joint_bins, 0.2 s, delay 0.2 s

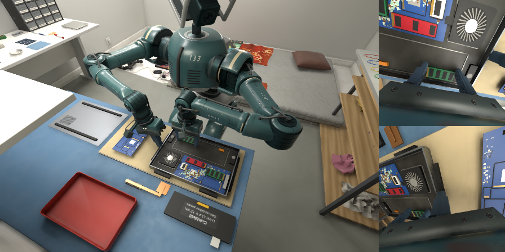R joints 91 12 -92 96 -83 70 -111, 392 86 36, -8 32 -94, 23 -92 -33, 0. L joints 91 52 -90 135 91 -90 97, 312 169 38, -1 1 -100, 25 -97 -1, 67. Torso joints 247. Base. Camera 689 463 637, -55 -41 -73, -61 80 0

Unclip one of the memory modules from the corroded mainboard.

128 128 128 128 128 128 128 1 128 128 128 128 128 128 128 132 128 128 128 128
